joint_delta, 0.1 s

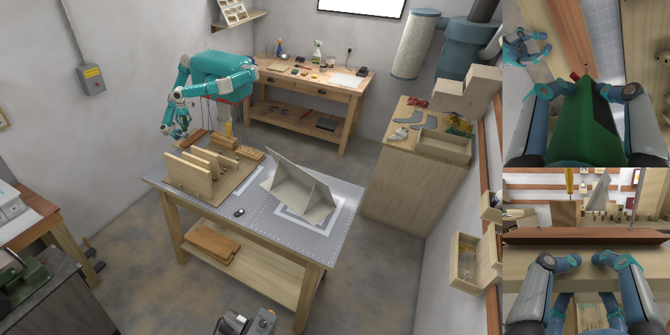R joints 20 21 -36 60 132 -67 20, 397 -63 969, 1 100 1, 71 0 -70, 22, tips 0 -17 123, 17 0 122, 0 18 123, -18 0 122. L joints 96 24 -89 77 100 -77 9, 476 18 1153, 0 0 -100, -48 88 0, 35, tips 0 23 123, 24 0 122, 0 -25 122, -24 0 122. Torso joints 656. Base. Camera 1670 1226 2123, -67 -39 -63, -50 86 0

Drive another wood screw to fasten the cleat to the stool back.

R500498501496503497501485t498522487i466509472m494457457r542506458 L495497497498497503499485t500467479i457502465m499544463r543502464
